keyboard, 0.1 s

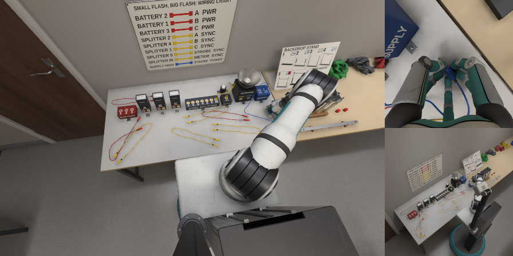R 565 963 614, -1 96 28, 2 28 -96, 27, tips 0 -21 146, 20 -6 145, 14 16 146, -14 17 145, -19 -6 145. Base. Camera 1741, 0 90 44, 100 0 0

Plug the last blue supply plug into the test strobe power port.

> r1 s1 i3 x2
